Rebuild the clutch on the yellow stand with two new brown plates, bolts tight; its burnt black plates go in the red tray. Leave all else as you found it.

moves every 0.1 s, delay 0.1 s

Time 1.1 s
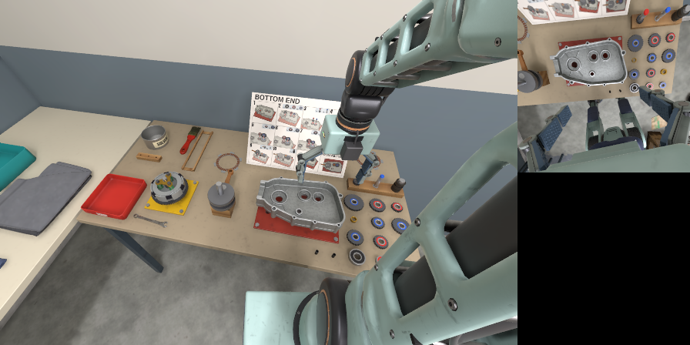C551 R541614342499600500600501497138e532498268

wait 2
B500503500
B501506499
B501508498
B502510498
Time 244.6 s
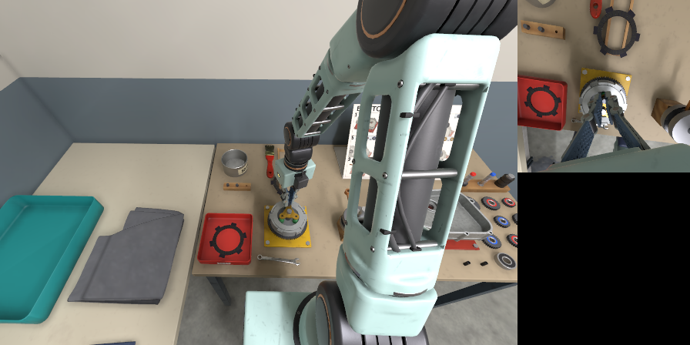C551 R521656353499600499596501528009e531511309

R504500499500555499500
R504499499500556500500
R503498498499554500500
R503498498499550499500
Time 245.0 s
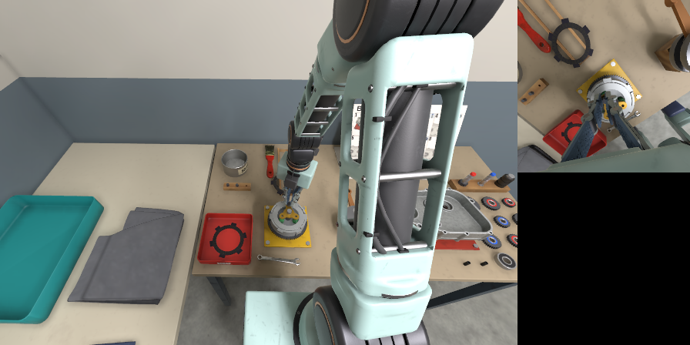C551 R522656353499600500585501447009e525510308

R502497497500543499500
R501497498500525499500
R501497499500509500500
hold
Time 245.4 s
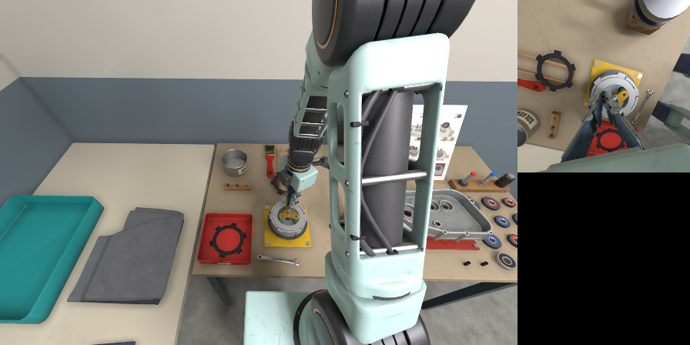C551 R523656352500600499548500412009e520510307

hold
R500500500500500500500
hold
hold
hold
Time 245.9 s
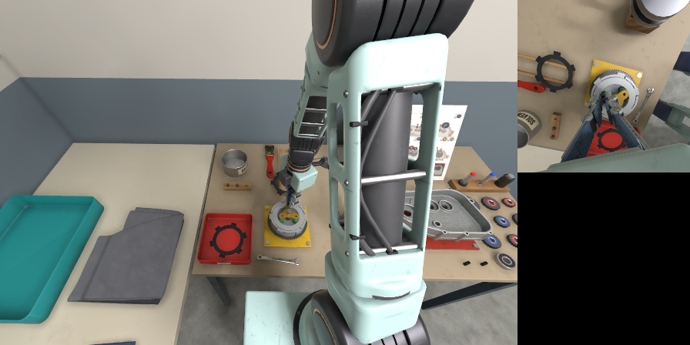C551 R523656353500600500547500412009e520511307

R500500499500500500511
hold
hold
hold
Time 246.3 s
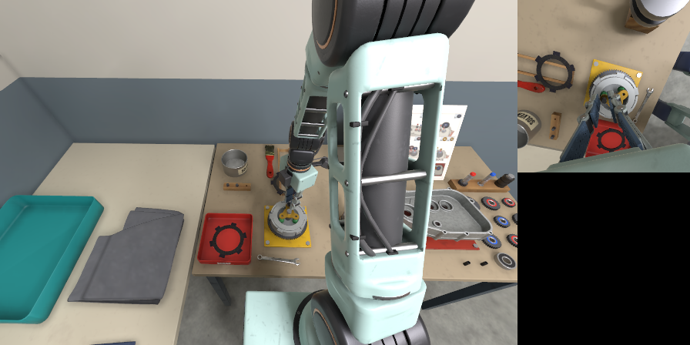C551 R523656352500600500547500412020e520511307

R500499501
R499490501500498500500
R497479502500496500500
R484481511500485500500
R468493522499472500500
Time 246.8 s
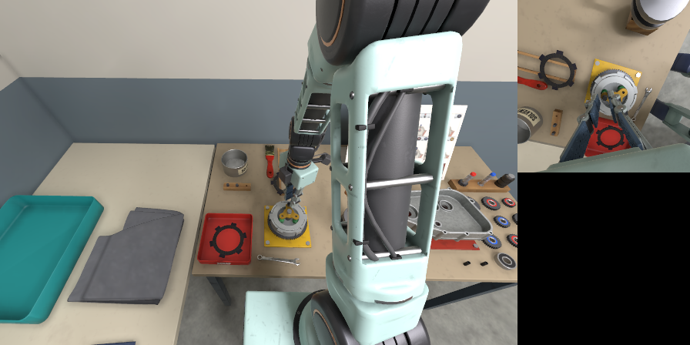C551 R522651353499600500550500413020e520508304

R459506529499465500500
R458514530500463500500
R458519529501462501500
R457521528501462501500
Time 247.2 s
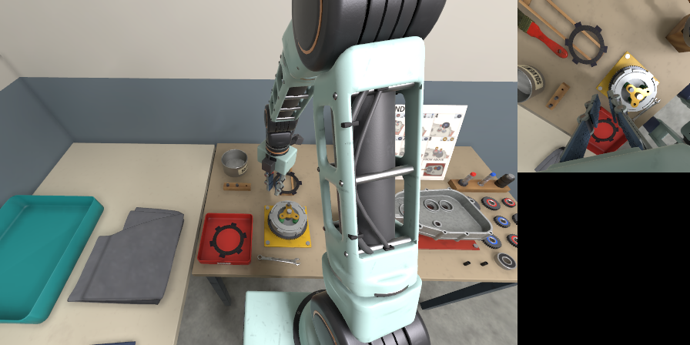C551 R507652364500600499584499446020e516513311

R459522528501463500500
R458523528501463500500
R460525527500465501500
R463526526500467501500
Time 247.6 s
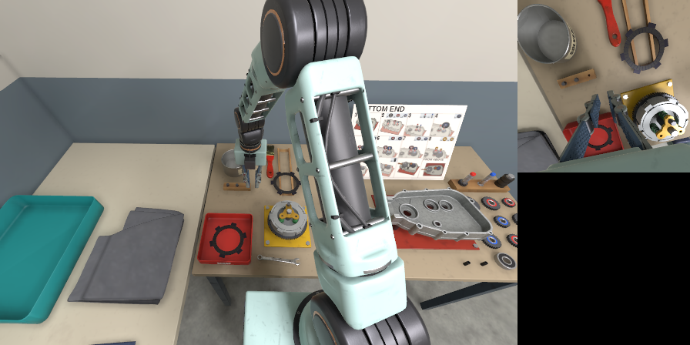C551 R488662376500600499600500500020e510525323

R472525521501475501500
R482522512501485501500
R492514506501492501500
hold
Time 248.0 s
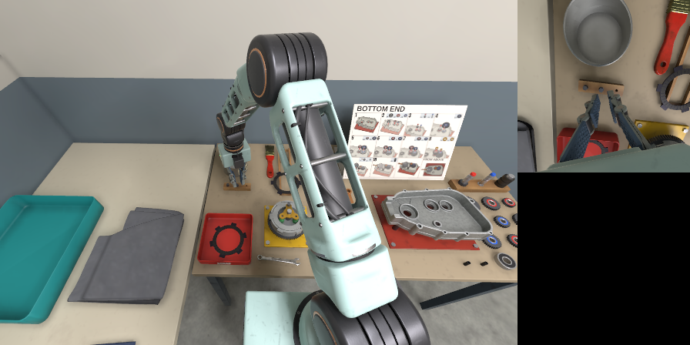C551 R475673385500600498592501539020e505540334

R500500500
hold
hold
hold
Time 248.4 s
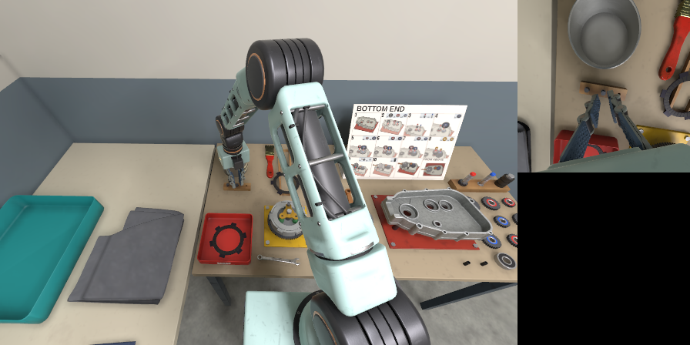C551 R475674385499600499592501540020e505540334

hold
R500503500
R501507499500501500500
R501508499
R500507499
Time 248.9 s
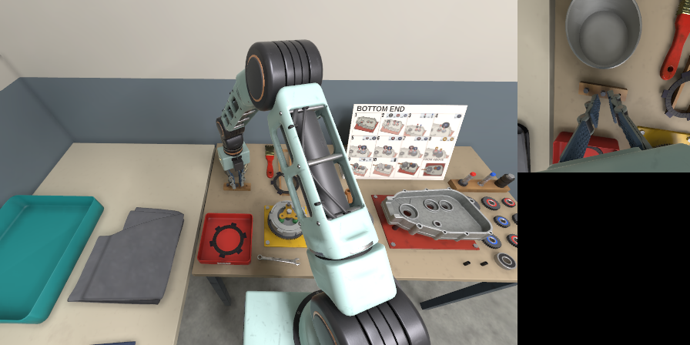C551 R475676385499600499592501539020e505540334

R500504500
hold
hold
R500500500500500500487
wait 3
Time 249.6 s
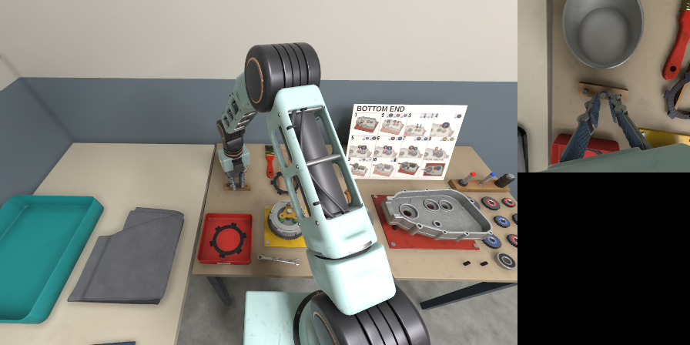C551 R475677385499600499592501539020e505542335

hold
hold
hold
hold
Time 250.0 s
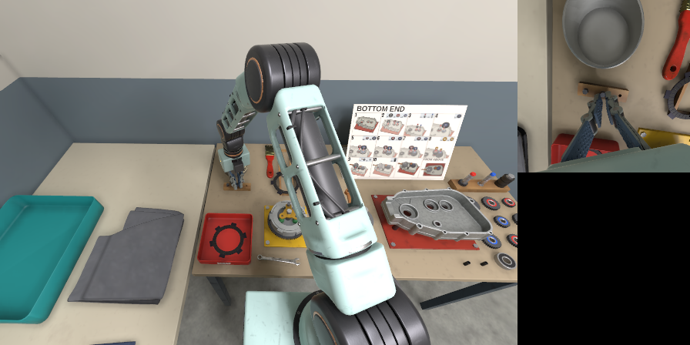C551 R475677385499600499592501539009e505542335

R500500500500500500496
hold
hold
R500492500
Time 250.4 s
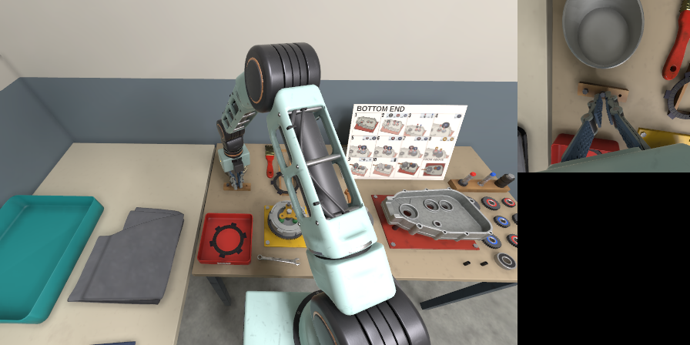C551 R475677385499600499592501539009e505542335

R501483499500499500500
R506474495500494500500
R513469489500488500500
R523468482500480500500
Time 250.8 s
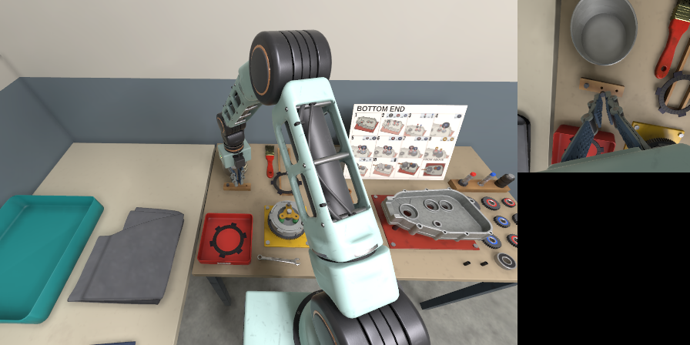C551 R477669383499600499589501545009e507537332

R531471476500473500500
R535475472499469500500
R536480471499468499500
R537483471499467499500
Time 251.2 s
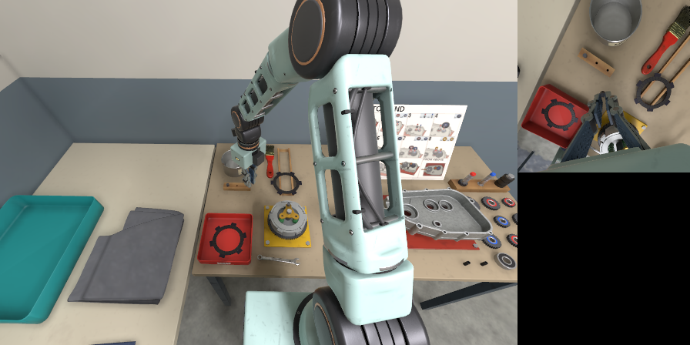C551 R490657373499600500564501577009e519523323

R538484469499465499500
R539485469499465500500
R539486469499465500500
R538488469499466500500
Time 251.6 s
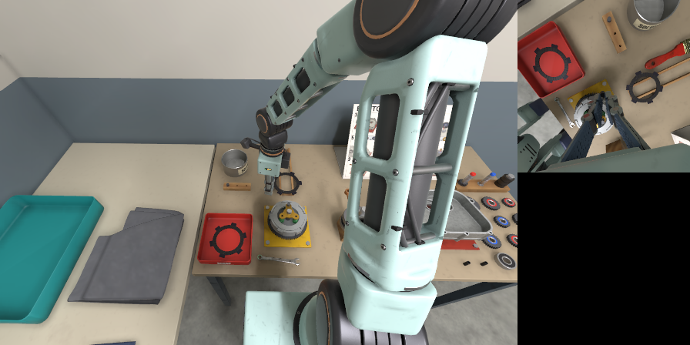C551 R507650360499600500517500599009e532513312

R538491469499465499500
R539497470499465499500
R536505472499468500500
R523513482499479500500
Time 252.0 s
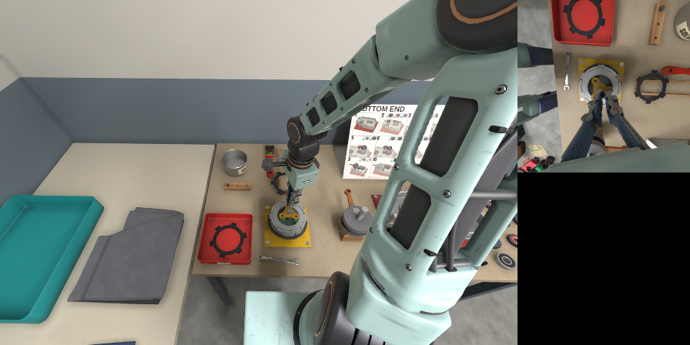C551 R525648345499600500461500592009e545506298

R510517491500489499500
R503512497
R501504500500499500500
hold
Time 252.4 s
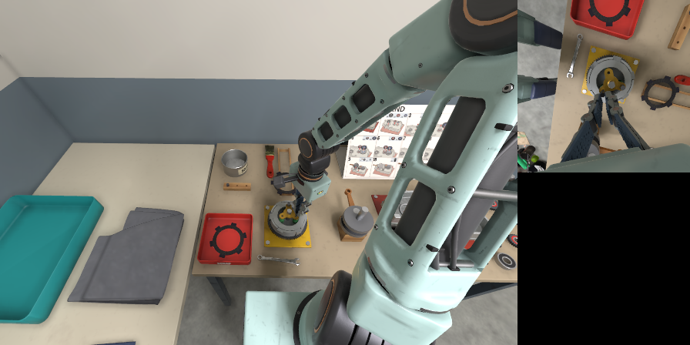C551 R528652342499600499452500588009e546507300

hold
hold
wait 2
R500501500
R500504500
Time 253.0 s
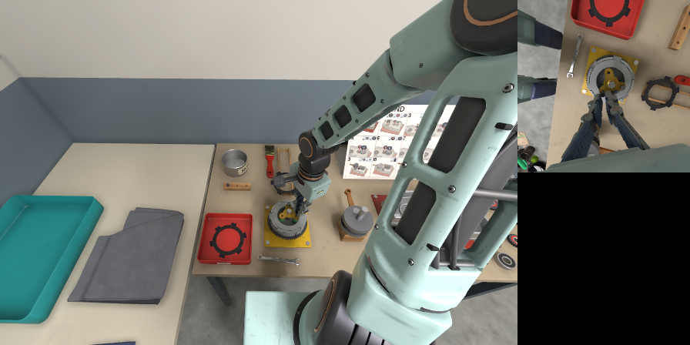C551 R528652343499600499452500588009e547508300

R500506500
R500506501
R500505501
R500505500
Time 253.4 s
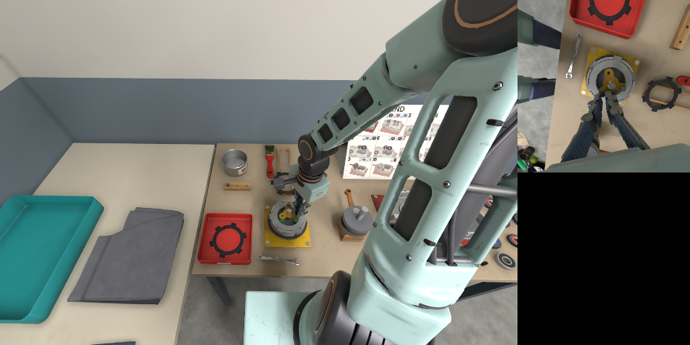C551 R528655343499600499452500588009e547509302

R500504500
R500502500
R500500500
hold
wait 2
